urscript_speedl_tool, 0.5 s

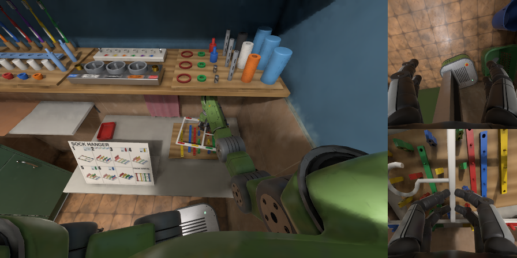R 82 725 526, -1 100 -3, -98 0 19, 6, tips 18 -10 146, 18 11 145, -18 11 145, -18 -10 145. L -440 781 -111, 0 100 0, 23 0 97, 126, tips 18 74 147, 18 -74 147, -18 -74 147, -18 74 147. Base. Head -12 54. Camera 1652, 0 81 58, 100 0 0

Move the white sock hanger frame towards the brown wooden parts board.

speedl(in_tool([0.153, 0.010, 0.009, 0.01, 0.00, -0.10]), a=5) # right
rq_move(255) # right
set_thumb([0.000, 0.000, 0.000]) # right
set_index([0.000, 0.000, 0.000]) # right
set_middle([0.000, 0.000, 0.000]) # right
set_ring([0.000, 0.000, 0.000]) # right
speedl(in_tool([-0.001, 0.000, 0.000, 0.00, 0.00, 0.00]), a=5) # left
rq_move(0) # left
set_thumb([0.000, 0.000, 0.000]) # left
set_index([0.000, 0.000, 0.000]) # left
set_middle([0.000, 0.000, 0.000]) # left
set_ring([0.000, 0.000, 0.000]) # left
set_base([0.000, 0.000, 0.000])
set_head([0.00, 0.00])
